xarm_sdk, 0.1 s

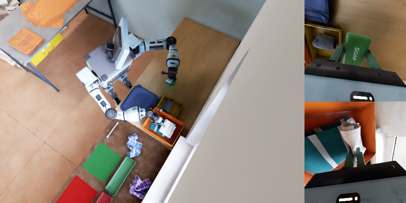R 706 -13 112, 67 17 -73, 70 18 69, 9. L 472 312 181, 0 0 -100, -21 98 0, 63. Base. Camera 1000 -356 1725, -30 25 -92, 68 73 -3
right.set_servo_cartesian([706.2, -13.1, 111.9, 136.5, 0.0, 104.4])
right.set_gripper_position(71)
left.set_servo_cartesian([472.4, 312.0, 180.8, 179.9, -0.2, -168.0])
left.set_gripper_position(487)
base.move(0.0, 0.0, 0.0)

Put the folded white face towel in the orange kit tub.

right.set_servo_cartesian([703.5, -14.5, 107.0, 137.0, 0.0, 104.4])
right.set_gripper_position(43)
left.set_servo_cartesian([472.3, 312.0, 181.2, 179.9, -0.2, -168.0])
left.set_gripper_position(413)
base.move(-0.1, 0.1, 0.0)
